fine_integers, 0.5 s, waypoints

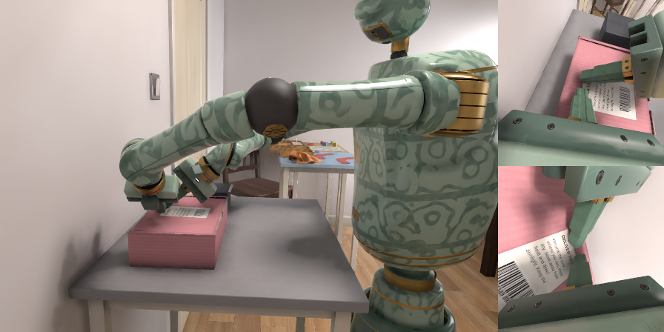R 640 17 95, 75 2 -66, 66 0 75, 0. L 645 58 96, 5 -72 -69, -100 -5 -1, 0. Base. Camera 397 861 369, 4 -98 -20, -100 -5 2
63979,1679,9528,17103,17281,8012,0,64457,5845,9608,18004,-17129,7751,0,0,0,0

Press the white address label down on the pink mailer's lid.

57933,1615,9184,17165,17381,7924,0,64480,5905,9118,18058,-17167,7653,0,9,-6,-2
